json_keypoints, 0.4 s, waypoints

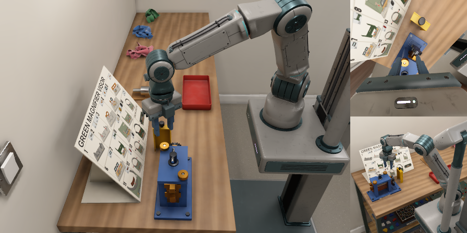R 507 242 1065, 0 0 -100, -81 -59 0, 39. Base. Camera 431 913 1684, 4 -76 -65, -100 -4 -2
{"arm": {"points": [507.4, 241.7, 1185.5, 530.9, 259.6, 1065.5, 483.3, 224.5, 1065.5]}, "base": [0.0, 0.0, 0.000]}

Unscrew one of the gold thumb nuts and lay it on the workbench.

{"arm": {"points": [502.0, 275.2, 1189.2, 531.2, 278.4, 1069.2, 472.3, 272.9, 1069.3]}, "base": [-0.1, 0.0, 0.000]}
